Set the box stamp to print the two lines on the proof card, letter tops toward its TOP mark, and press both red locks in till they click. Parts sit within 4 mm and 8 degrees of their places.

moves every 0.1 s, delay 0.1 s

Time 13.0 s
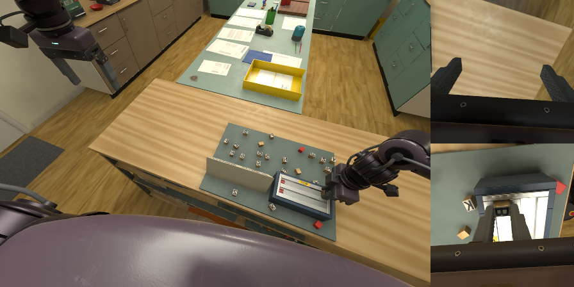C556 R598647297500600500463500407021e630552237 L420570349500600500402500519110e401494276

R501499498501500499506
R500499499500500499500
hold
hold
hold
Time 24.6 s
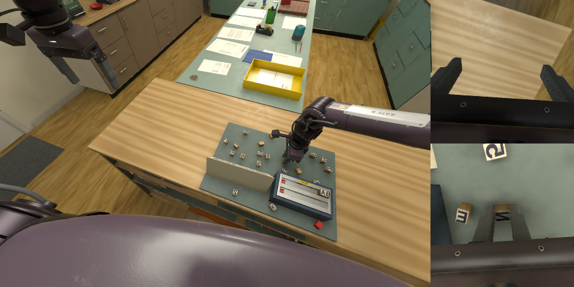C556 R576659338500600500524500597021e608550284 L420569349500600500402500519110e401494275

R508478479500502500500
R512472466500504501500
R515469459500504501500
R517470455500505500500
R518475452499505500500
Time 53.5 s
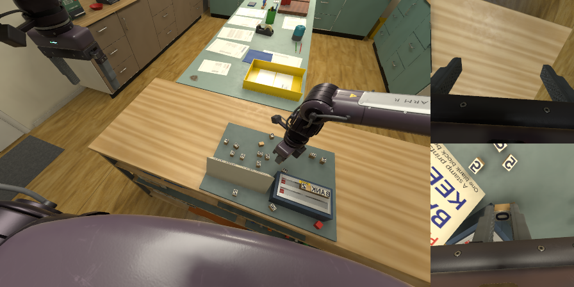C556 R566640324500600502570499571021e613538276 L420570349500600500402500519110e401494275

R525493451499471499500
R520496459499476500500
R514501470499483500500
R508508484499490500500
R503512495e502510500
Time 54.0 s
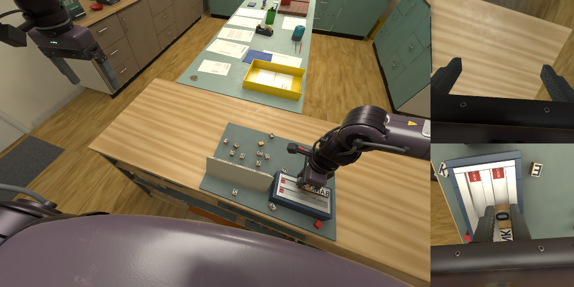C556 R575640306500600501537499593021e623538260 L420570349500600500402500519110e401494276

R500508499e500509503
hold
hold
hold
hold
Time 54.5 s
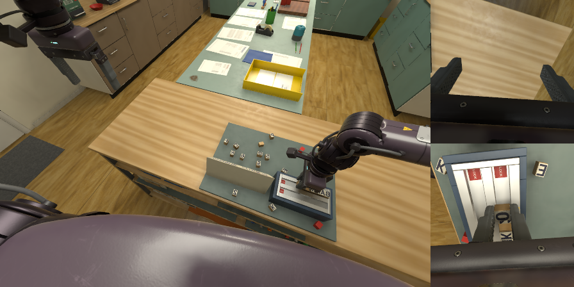C556 R575642305500600500537500593021e624540260 L420570349500600500402500519110e401494275

hold
R500500501
R499501502499500500500
R499502501
R499503500
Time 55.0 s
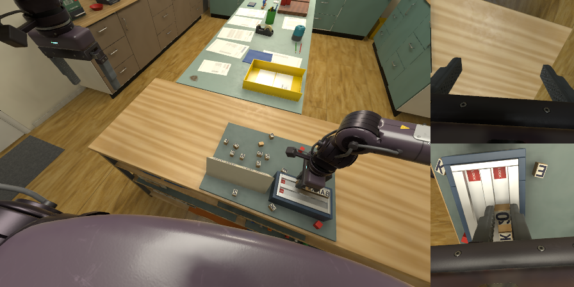C556 R575642306500600500537500593021e623540261 L420570349500600500402500519110e401494275

R500503499
R500504498
R500505498
R500505499
R502505499
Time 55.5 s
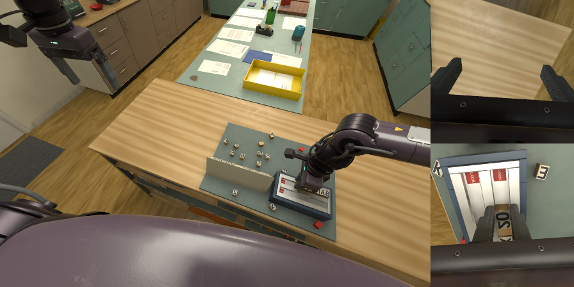C556 R575645306500600500537500593021e623541262 L420570349500600500402500519110e401494275

R503504498e501507499
Re502508498
R502500498500500500510
R501500498500500500506
R500500499
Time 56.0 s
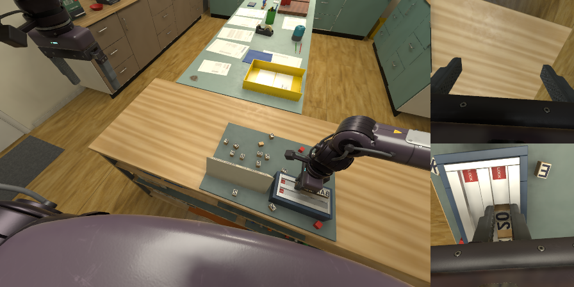C556 R576646306500600499537500593021e624544261 L420570349500600500402500519110e401494275

hold
hold
hold
hold
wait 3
R501492499
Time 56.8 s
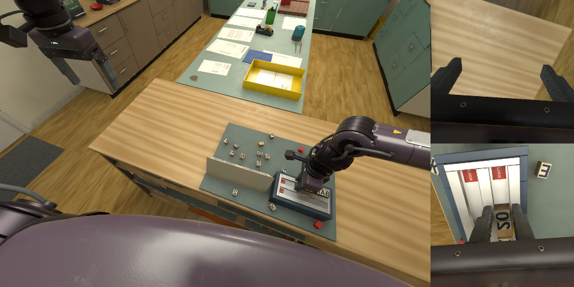C556 R576647306500600499537501593027e624544261 L420570349500600500402500519110e401494275

R502484500
R507480504
R514482509500502500506
R527491518500504500500
R537501527500504500500
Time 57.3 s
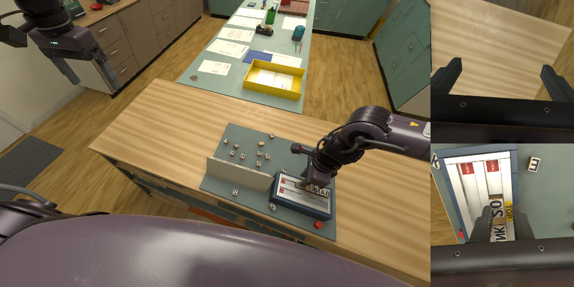C556 R581639309500600500539500592027e625541258 L420570349500600500402500519110e401494275

R543508531500505500500
R545511532500505500500
R544513532500505500500
R543514531501505499500
R540515529501505499500
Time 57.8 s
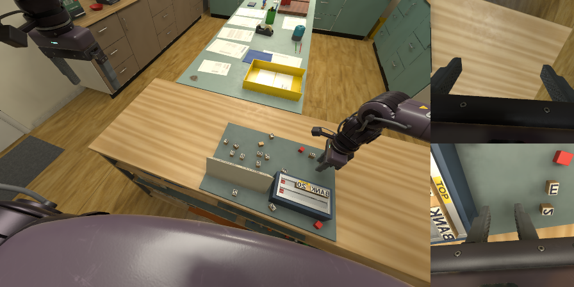C556 R604644327499600499548501588033e622544263 L420570349500600500402500519110e401494275

R536516526501505500500
R525515518501503500500
R514511509
R506506503500501499500
hold
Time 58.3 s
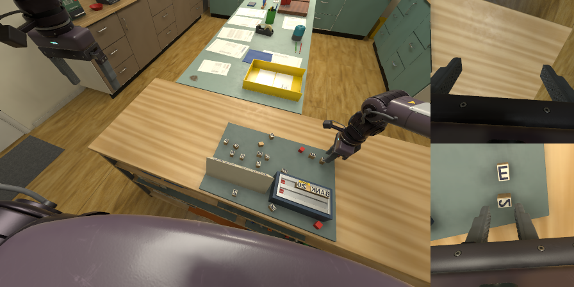C556 R619652337500600499553501585033e618548271 L420570349500600500402500519110e401494275

hold
hold
hold
hold
R499504499501499500500
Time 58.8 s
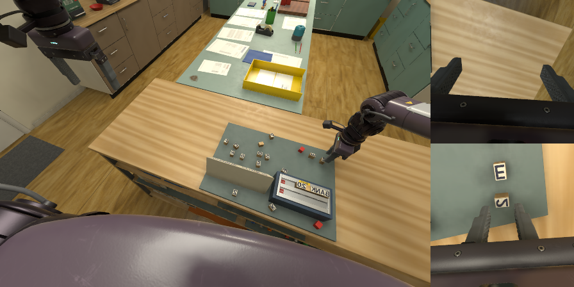C556 R619652337500600499553501585033e618548271 L420570349500600500402500519110e401494275

R499510499
R500513498
R500512499
R499510499
R499506499500499500479
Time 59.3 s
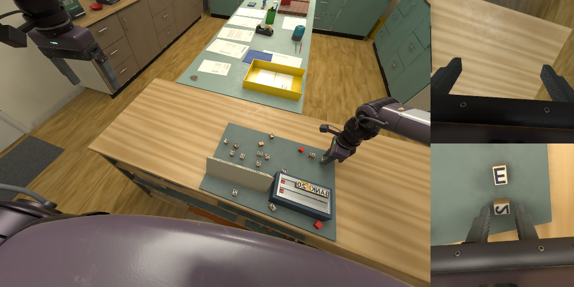C556 R619659337500600500552500585033e617551272 L420570349500600500402500519110e401494275

hold
R500500499
hold
hold
hold
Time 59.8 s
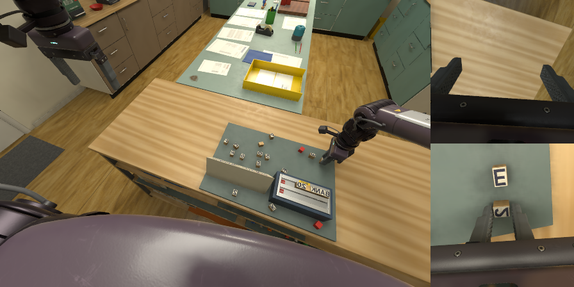C556 R619659338500600500552500586021e617551273 L420570349500600500402500519110e401494275

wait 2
R499498498501501500500
R497493497501505500500
R494487495500512500500
R485483489500525500500
R478482485500538500500e507496487
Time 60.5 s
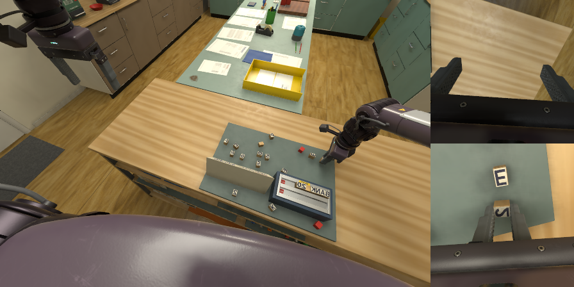C556 R617656336500600500563500577021e620550269 L420570349500600500402500519110e401494275

R474481482500546500500e508496487
R472482481499549501500e507500488
R472484481499550501500e505502490
R472485481500551500500e503501491
R472486481500551500500e503499493
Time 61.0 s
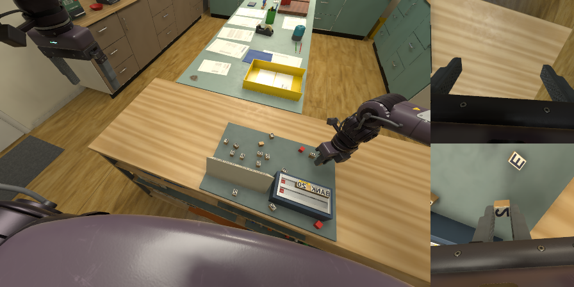C556 R602646327500600501600500499021e624549261 L420570349500600500402500519110e401494275

R472487481500551501500
R471487481500551501500
R471487481499551500500
R472488481499552500500
R472489481500551501500e498495504 Le502501503
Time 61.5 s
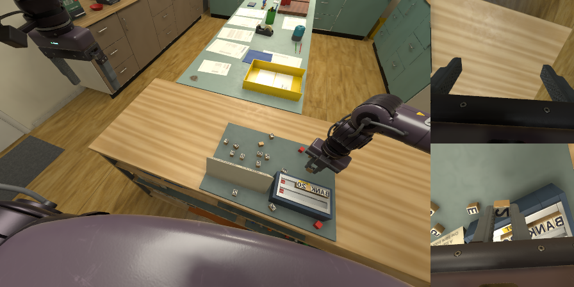C556 R587639317500600501555500416021e625550258 L420570349500600500402500519110e401494275

R472490481500551501500e497484507 Le502501502
R472491482500550501500e494480510
R478499485500540500500e495489510
R485508489499529500500
R492515493499516501500
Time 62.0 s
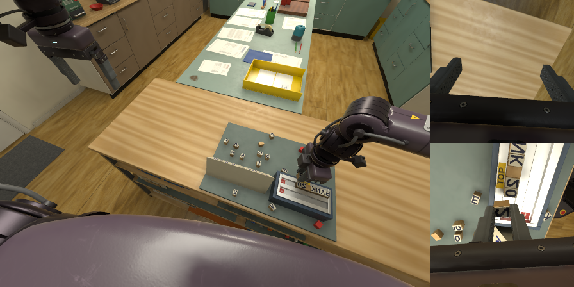C556 R573636309501600501473501404021e624545262 L420570349500600500402500519110e401494275

R497517498500506501500
R500511498
hold
hold
R500499499
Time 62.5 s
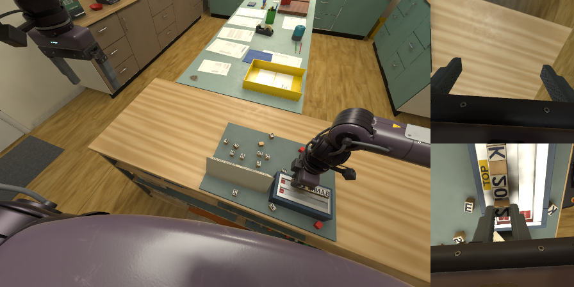C556 R571642307500600500463500407021e623547262 L420570349500600500402500519110e401494275

hold
R500502500
R501504500
R501505499
R500505499
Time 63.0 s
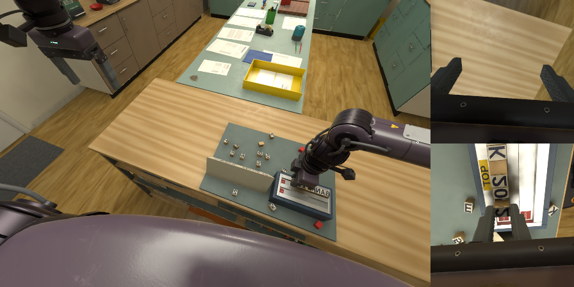C556 R572643308500600500463500407021e623547262 L420570349500600500402500519110e401494275

R500505499
R501505498
R502505498
R503504498
hold
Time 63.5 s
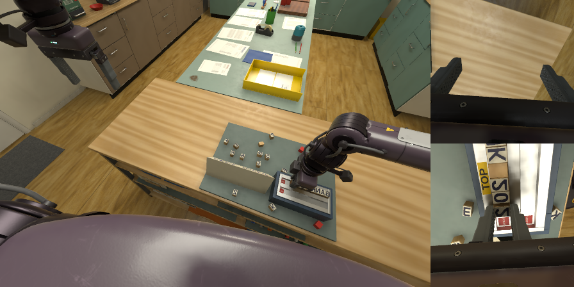C556 R572646308500600500463500407021e623549262 L420570349500600500402500519110e401494275

R502500498500500499510
R501500498500500499506
hold
hold
hold
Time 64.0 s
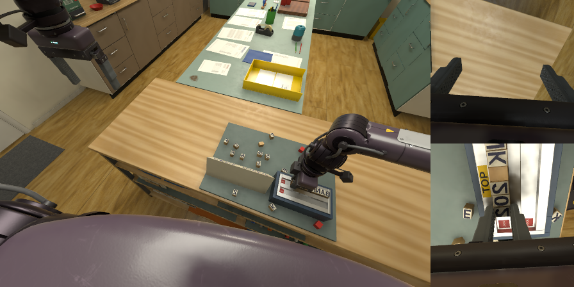C556 R573646307501600500463500407024e623549262 L420570349500600500402500519110e401494275

R500500499
hold
hold
R500492499
R500484500500499500500
R497480505500498500500
